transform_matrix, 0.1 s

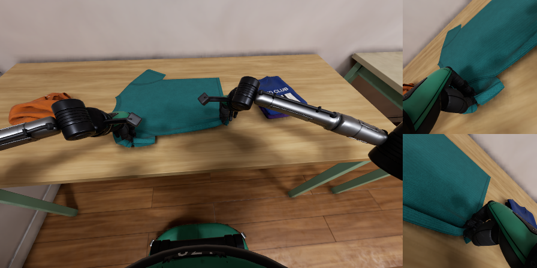R 526 -123 24, -5 -1 -100, 100 0 -5, 0, tips 16 43 124, 22 54 127, 5 50 125, -12 47 122, -28 49 109. L 447 207 43, -4 0 -100, -100 0 4, 0, tips 13 -40 124, 22 -49 125, 4 -51 126, -12 -47 122, -27 -49 109. Base. Camera 145 -6 461, 59 -5 -81, -7 -100 1
right matrix: 0.004 0.999 -0.050 0.526 1.000 -0.004 -0.008 -0.123 -0.008 -0.050 -0.999 0.024; gripper: 0.000; thumb: 0.016 0.043 0.124; index: 0.022 0.054 0.127; middle: 0.005 0.050 0.125; ring: -0.012 0.047 0.122; little: -0.028 0.049 0.109
left matrix: 0.002 -0.999 -0.043 0.447 -1.000 -0.002 -0.005 0.207 0.005 0.043 -0.999 0.043; gripper: 0.000; thumb: 0.013 -0.040 0.124; index: 0.022 -0.049 0.125; middle: 0.004 -0.051 0.126; ring: -0.012 -0.047 0.122; little: -0.027 -0.049 0.109
base: 0.000 0.000 0.000

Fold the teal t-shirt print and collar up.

right matrix: 0.004 0.997 -0.076 0.530 1.000 -0.005 -0.005 -0.123 -0.006 -0.076 -0.997 0.029; thumb: 0.022 0.085 0.096; index: 0.019 0.024 0.112; middle: 0.005 0.038 0.118; ring: -0.012 0.048 0.122
left matrix: 0.002 -0.998 -0.069 0.457 -1.000 -0.002 -0.003 0.207 0.003 0.069 -0.998 0.060; thumb: 0.022 -0.085 0.096; index: 0.017 -0.023 0.111; middle: 0.005 -0.036 0.117; little: -0.027 -0.050 0.109
